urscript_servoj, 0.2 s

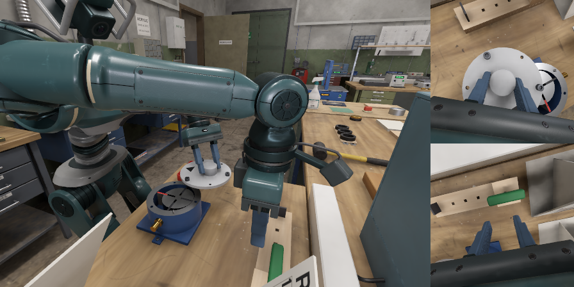R joints 110 44 -120 65 -71 82 27, 569 -371 184, 1 -1 -100, -20 -98 1, 40. L joints 69 6 -73 98 -125 84 36, 438 -122 140, 29 -36 -89, -76 -65 1, 43. Torso joints 438. Base. Camera 534 -627 443, -14 90 -40, 99 16 0
servoj([1.9229, 0.7645, -2.0948, 1.1290, -1.2358, 1.4330, 0.4742]) # right
rq_move(162) # right
servoj([1.2039, 0.0986, -1.2806, 1.7146, -2.1829, 1.4644, 0.6290]) # left
rq_move(155) # left
set_torso([0.438])
set_base([0.000, 0.000, 0.0000])

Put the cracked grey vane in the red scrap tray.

servoj([2.0040, 0.8598, -2.1264, 1.4240, -1.2707, 1.4007, 0.6601]) # right
rq_move(225) # right
servoj([1.2140, 0.1832, -1.2438, 1.6698, -2.1384, 1.4308, 0.5322]) # left
rq_move(178) # left
